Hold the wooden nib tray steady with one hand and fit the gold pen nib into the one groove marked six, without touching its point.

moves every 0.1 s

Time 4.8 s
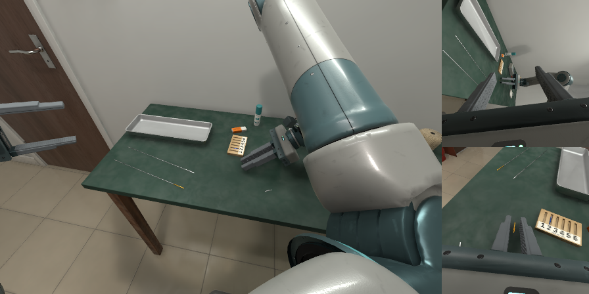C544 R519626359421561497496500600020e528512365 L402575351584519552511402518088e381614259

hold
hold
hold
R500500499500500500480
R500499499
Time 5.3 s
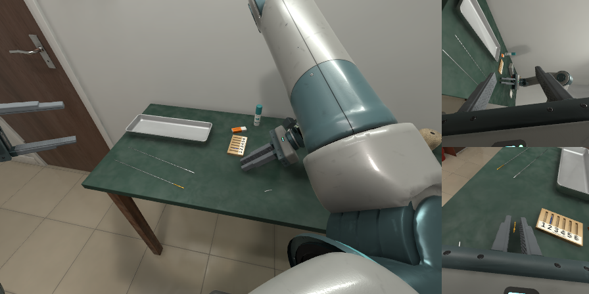C544 R519627359421561497496500600014e528513366 L402575351584519552511402518088e381614259

hold
hold
hold
hold
R500492500 L510503501499500504500
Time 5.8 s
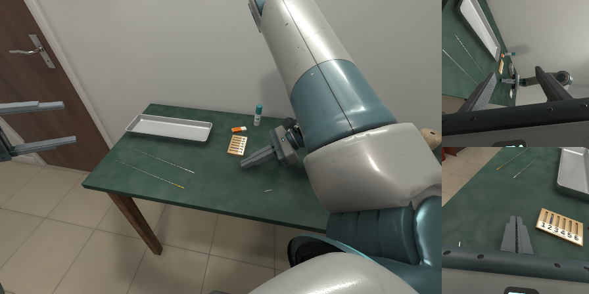C544 R519627359421561497496500600002e528513366 L402575351584519552511402518088e381613259

R499483502 L521507503497500508500
R499472506500502500500 L537511506495501514500
R498466511500504500500 L549514508493501518500
R498463518500506500500 L558515510493501522500e513493520
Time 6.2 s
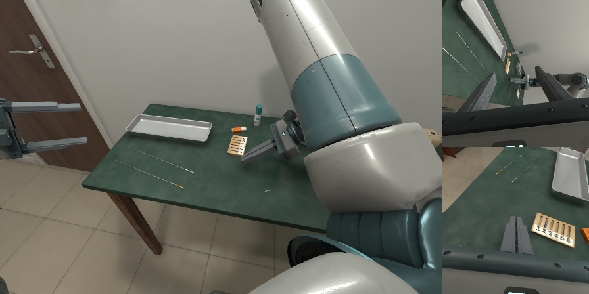C544 R518620361421561498498500600002e527507363 L411578353581531550523405523088e382613261

R497464524500506500500 L563516511494500524500e515491523
R496468530500507500500 L565515511497500525500
R495472534500507500500 L566514512499500524500
R494476538500508500500 L565513511500501524500
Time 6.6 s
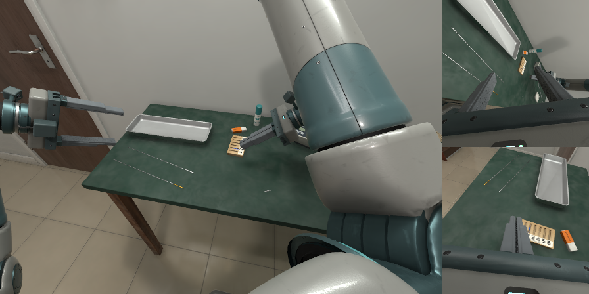C544 R517610369421562503505501600002e524498357 L431583357570554548546416527088e387610269

R494480540500508500500 L565512512502501524500
R494484542501509500500 L565511512504502524500e526485531
R494489543501509500500 L566512511505502524500e529486531
R494495544501510500500 L566512511507503523500e533487531
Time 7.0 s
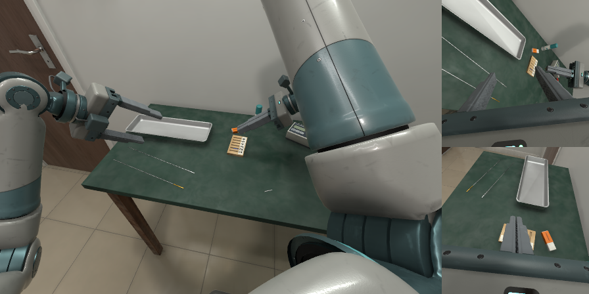C544 R515605382422562510513501599002e522495355 L451588362554569548567430524088e394605278

R493501542501511500500 L565513510508503523500e533487529
R494506533501509500500 L563513511510504522500e534489526
R496509521501507500500 L561514510511504521500e534490523
R498507511 L559515510513505521500e533492520
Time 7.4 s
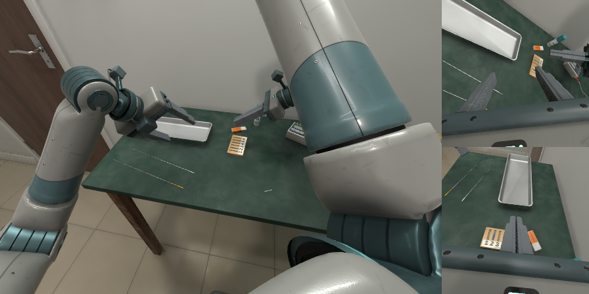C544 R514606394423562518523500597002e520497356 L471592365538576553583447516088e405601287

L558516509514506520500e532494518
R500501500500501500500 L556518508515507519500e531497514
L553519507515508518500e529500511
L550521507516508517500
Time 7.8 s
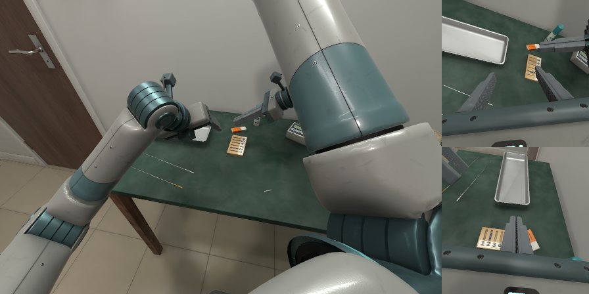C544 R513608395424562519525500597002e520498356 L489598369525574562594465503088e414600292

L547524506517509517500
L544527506517509515500
L541529505517510515500
L537531504517511514500
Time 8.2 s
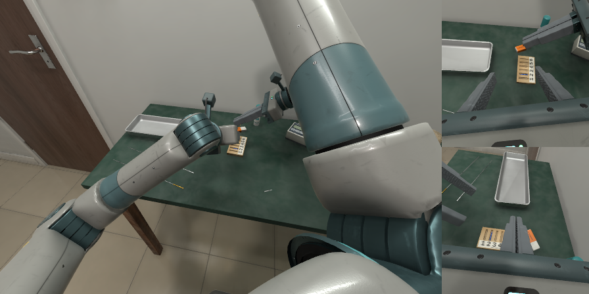C544 R513608395424562519525500597002e520498356 L503607371519566573598483490088e421601293

L533532503517512512500
L526528501515510510500
R499499499 L518522500512508507500e501515492
L510513499e500511494
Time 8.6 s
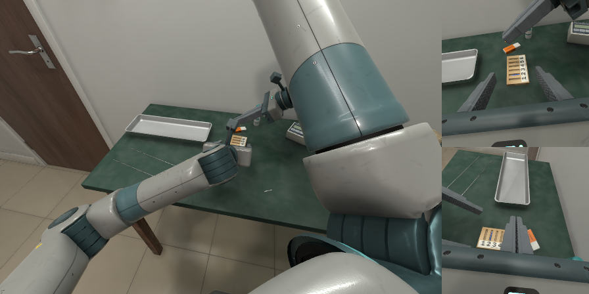C544 R513608395424562519525500597002e520498356 L512616372520555581597498477088e423605291

Le500507496
hold
L500500499500501500500
L500499499
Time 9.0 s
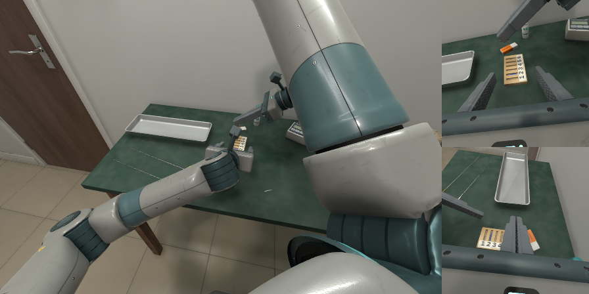C544 R513608395424562519525500597002e520498356 L513618372521553582597500475088e423607290

hold
L500500500
L500508506
L500517513501500500500
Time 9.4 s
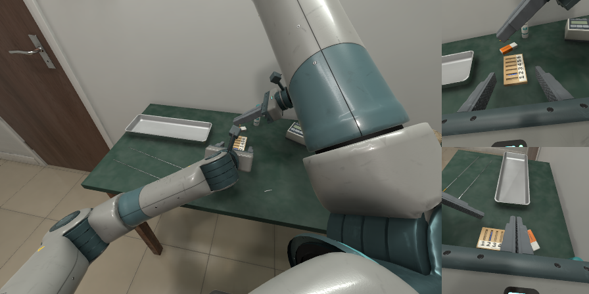C544 R513608395424562519525500597002e520498356 L513618373521553582597500475088e423607290

L501521514
L501519511
L501512506
hold
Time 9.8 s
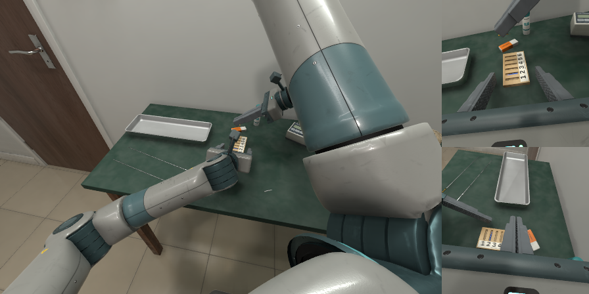C544 R513608395424562519525500597002e520498356 L514625377521553582597500475088e424609289

hold
L499500499
hold
hold
hold
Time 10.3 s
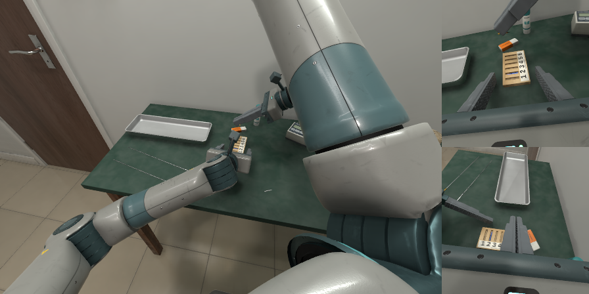C544 R513608395424562519525500597002e520498356 L514625377521553582597500475088e424609289

hold
L500499499500500500468
hold
hold
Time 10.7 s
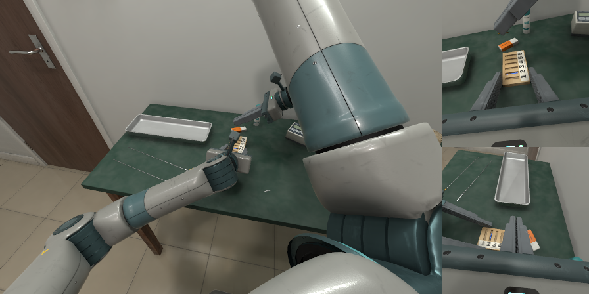C544 R513608395424562519525500597002e520498356 L514625378521553582597500475059e424609289

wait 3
R500515499
R501530499e497531516
R501538499e490542519
R501535499e489541517
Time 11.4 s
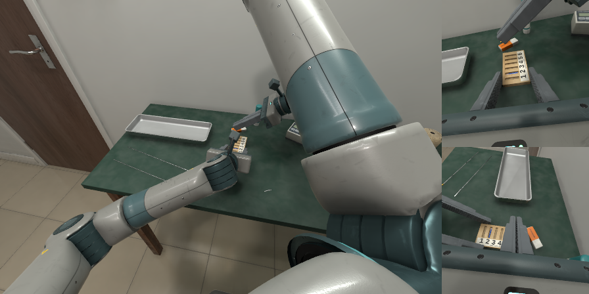C544 R513615395424562519525500597002e519505360 L514625378521553582597500475059e424609289

R500527498e488534512
R500519498501501500500e489527509
R500513498e488523506
R500508499e488520504
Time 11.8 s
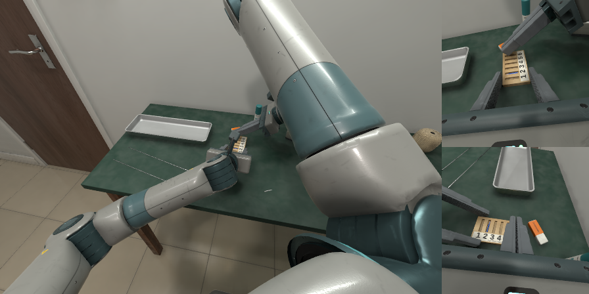C544 R513622395424562520525500597002e515514363 L514625377521553582597500475059e424609289

hold
hold
hold
hold
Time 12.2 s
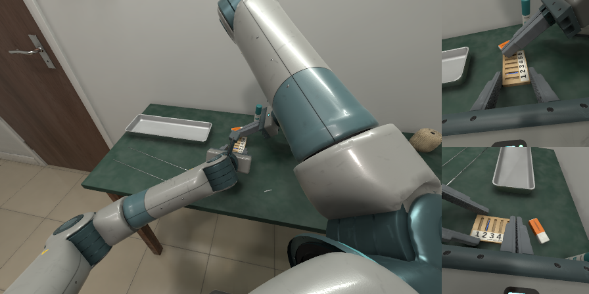C544 R514624395424562520525500597002e513517363 L514625377521553582597500475059e424609289

R500499499500500500512
hold
hold
hold
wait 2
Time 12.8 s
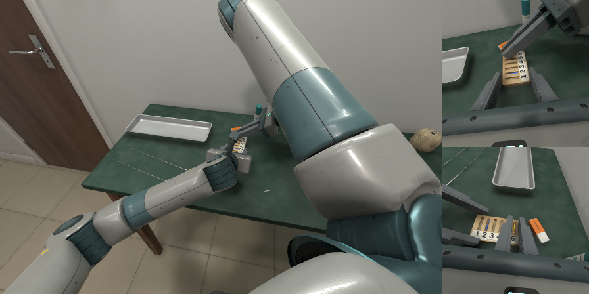C544 R514624395424562520525500597014e513517363 L514625378521553582597500475059e424609289

R501491498 L500498498500500500528
R504483497
R510473496
R516467494 L500497498
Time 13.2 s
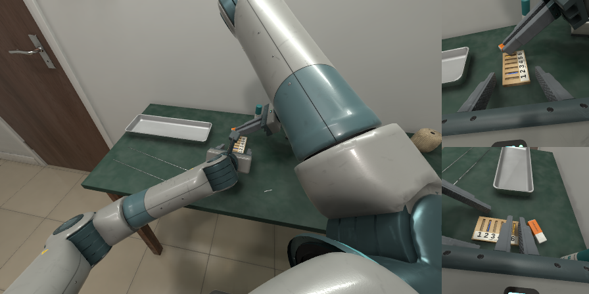C544 R515619395424562520525500597014e514514362 L514625377521553582597500475087e424609289

R522464493 L499489496
R527464492 L498479493
R530466491 L496466484e495490505
R531469490 L493458475
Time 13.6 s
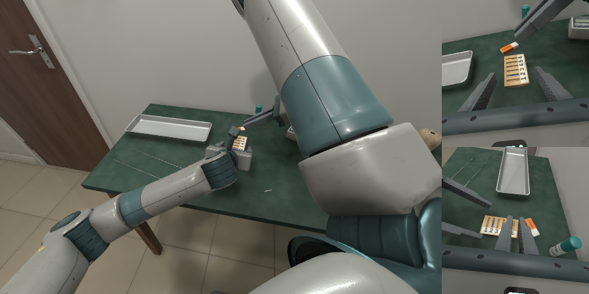C544 R524608393424562520526500597014e518506360 L513619375522553582597500475087e423607290

R527475491 L491455465
R521481493 L489458460
R513489495 L490466464
R506494497 L492475471
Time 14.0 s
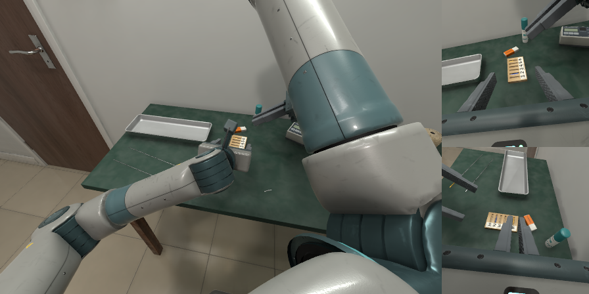C544 R530603391424562520525500597014e522502359 L510606364522553582597500474087e419603292

L495485482
hold
hold
L500498497
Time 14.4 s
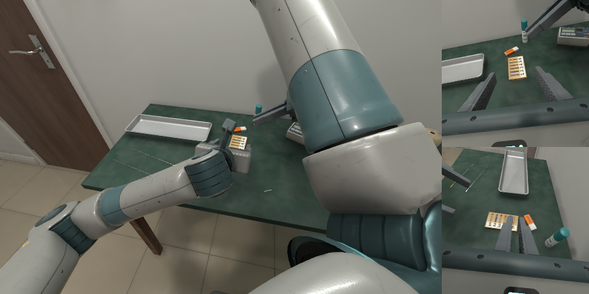C544 R530603391424562520525500597014e523502359 L509604361521553582597500475087e418602292

hold
L500499498
hold
hold
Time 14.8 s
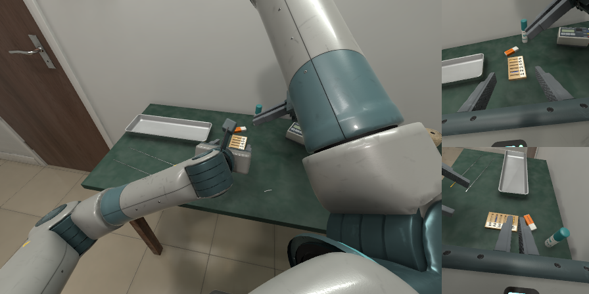C544 R530603391424562520525500597014e523502359 L509604361521553582597500475087e418602292

hold
hold
hold
hold
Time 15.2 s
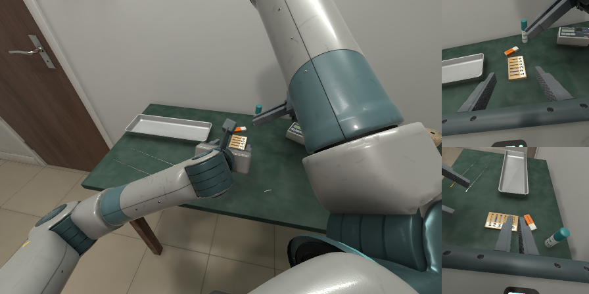C544 R530603391424562520525500597014e523502359 L509604361521553582597500475087e418602292

done
